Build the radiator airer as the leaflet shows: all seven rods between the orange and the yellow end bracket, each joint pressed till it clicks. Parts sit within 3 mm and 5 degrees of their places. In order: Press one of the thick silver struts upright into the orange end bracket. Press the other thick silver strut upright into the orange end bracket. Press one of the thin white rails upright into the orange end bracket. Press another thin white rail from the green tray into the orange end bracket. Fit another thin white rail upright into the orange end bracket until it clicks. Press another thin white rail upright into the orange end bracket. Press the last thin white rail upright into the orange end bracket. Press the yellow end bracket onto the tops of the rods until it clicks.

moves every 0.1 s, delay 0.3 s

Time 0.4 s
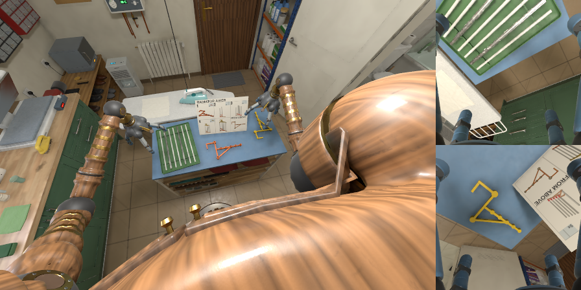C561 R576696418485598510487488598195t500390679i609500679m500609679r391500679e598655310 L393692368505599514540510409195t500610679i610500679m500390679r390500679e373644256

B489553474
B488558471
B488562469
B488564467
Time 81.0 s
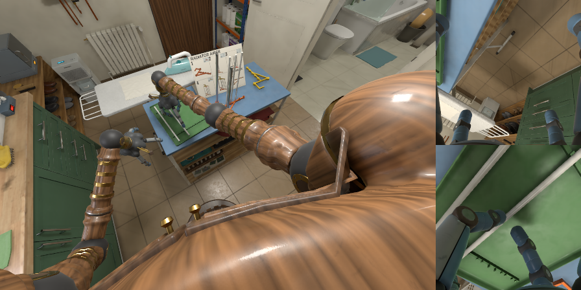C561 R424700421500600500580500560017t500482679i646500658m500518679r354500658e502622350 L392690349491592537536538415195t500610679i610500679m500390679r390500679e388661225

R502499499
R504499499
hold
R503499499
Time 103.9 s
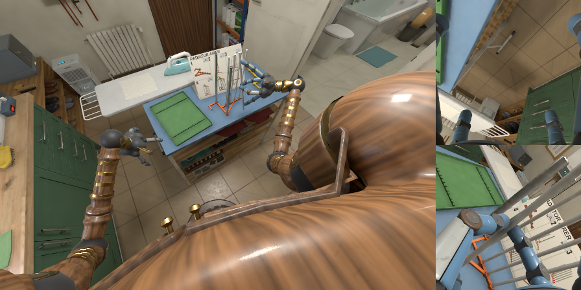C561 R541646431405518527527499596002t500489677i640500662m500510677r360500662e577661318 L391690350490592537536538415195t500610679i610500679m500390679r390500679e388661226

R520508545502505504500
R515510546502506504500
R507512545501506504500
R501514543500507504500
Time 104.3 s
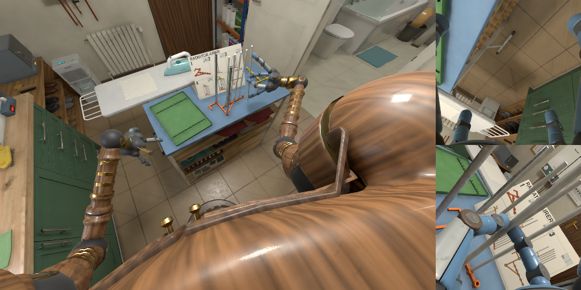C561 R553649451405509531531498595002t500489677i640500662m500510677r360500662e584649333 L391690350490592537536538415195t500610679i610500679m500390679r390500679e387661226

R493514532500508503500
R487513520500507501500
R490508509500505500500
R495501502
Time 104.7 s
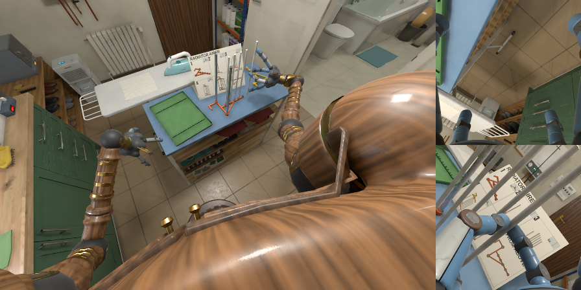C561 R556655470408501538538499592002t500489677i640500662m500510677r360500662e584636347 L391690349490592537536538415195t500610679i610500679m500390679r390500679e387661225

hold
hold
R499500498
R498501499
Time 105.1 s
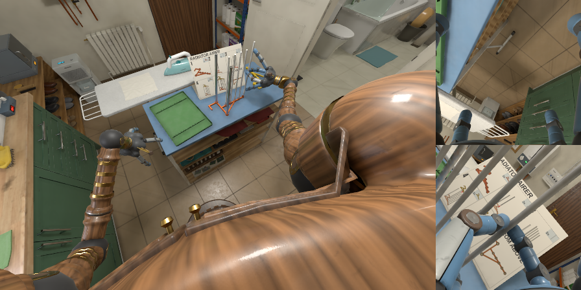C561 R554658475410500543543499590002t500489677i640500662m500510677r360500662e583636348 L391690349490592537536538415195t500610679i610500679m500390679r390500679e388661225

R497502499
R497503499
R498503499
R498503499499500500500
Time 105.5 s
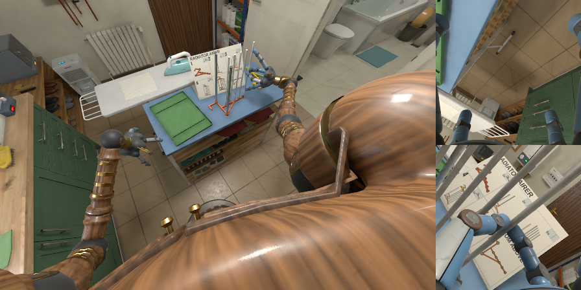C561 R553659475410500544544500590002t500489677i640500662m500510677r360500662e582636348 L391690349490592537536538415195t500610679i610500679m500390679r390500679e387661225

R499503498
R499504498500500500500
R499504498
R499504498
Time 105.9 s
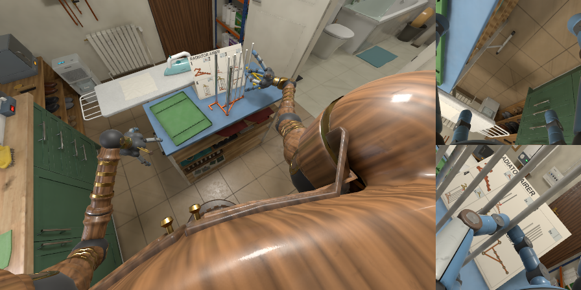C561 R552661476410500543543500590002t500489677i640500662m500510677r360500662e582635349 L391690349490592537536538415195t500610679i610500679m500390679r390500679e387661225

R499504498
R499504498
R499503498
R499503498
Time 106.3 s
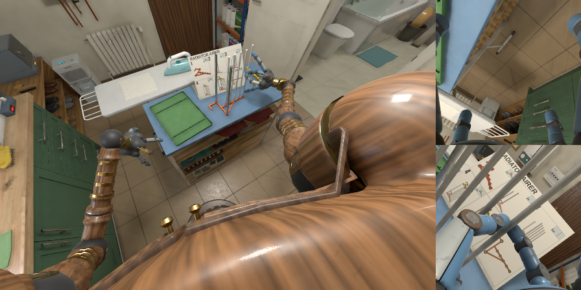C561 R553663476410500544544500590002t500489677i640500662m500510677r360500662e582634350 L391690349490592537536538415195t500610679i610500679m500390679r390500679e387661225

R499503498
R499504498
R499506498
R499508498
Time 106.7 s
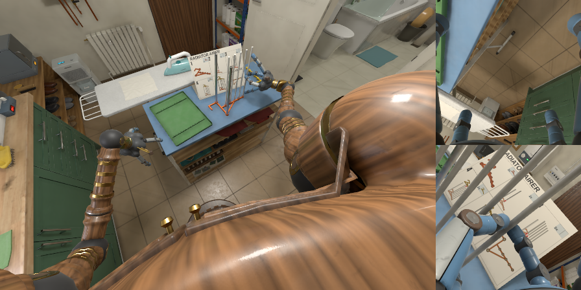C561 R552665476410500543543500590002t500489677i640500662m500510677r360500662e583632351 L391690349490592537536538415195t500610679i610500679m500390679r390500679e388661225

R499510498
R499512498
R499513498i492500506m498457460r508500506
R500499499
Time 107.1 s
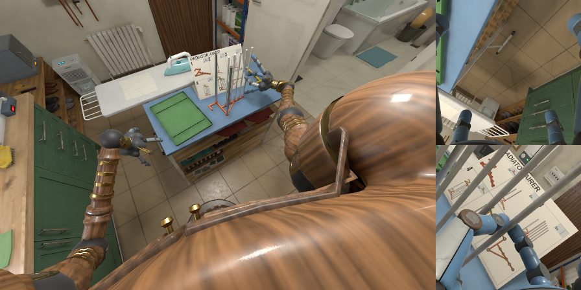C561 R553666477410500543543500590002t500489677i641500662m502510677r360500663e583629355 L391690350490592538536538415195t500610679i610500679m500390679r390500679e388661226

R499498498i492500506r508501506
R499499497
hold
hold
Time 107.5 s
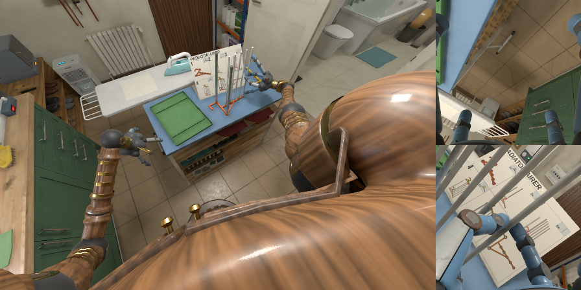C561 R553667477410501543543500590002t500488677i642499661m504510677r362500664e583630354 L391690350491592537536538415195t500610679i610500679m500390679r390500679e387661226

hold
hold
R498499496t500523484i495500504m497467474r506500504
Rt500507496i498500501m499489494r502500501
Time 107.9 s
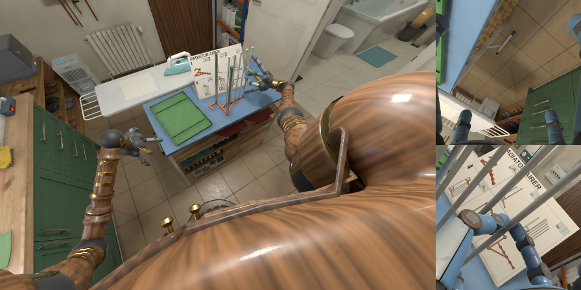C561 R553667476410501544544500590002t500489677i642499661m504510677r362500665e583630353 L391690349490592537536538415195t500610679i610500679m500390679r390500679e387661225

R498499496t500499500i500501500m500501500r499500500
Rt500499500i500500501r501500501
Rt500499499m500501499
Rt500498499m499501499r501500501
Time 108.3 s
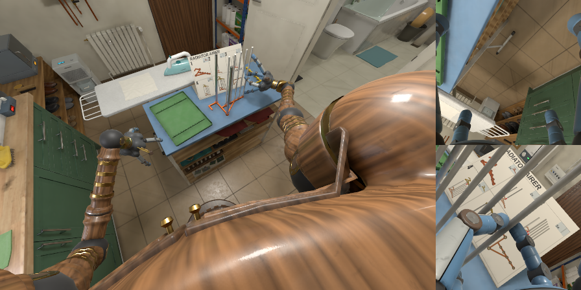C561 R553667476410501544544500590005t500487678i642499660m504512678r362501664e583631352 L391690349490592537536538415195t500610679i610500679m500390679r390500679e387661225

Rt500497500m499501499
Rt500498500m499501499
Rt500499500
Rt500501500
